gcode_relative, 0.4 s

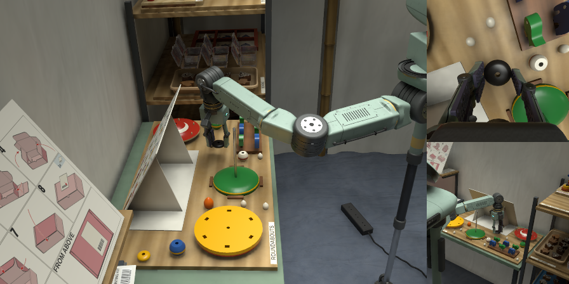R 803 -197 84, -7 -12 -99, -85 52 0, 47. Base. Camera 935 1151 916, -7 -85 -53, -99 12 -6

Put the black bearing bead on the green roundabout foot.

G91 G1 X-10.9 Y54.5 Z76.7 A0.2 B0.1 C10.7 S45.7
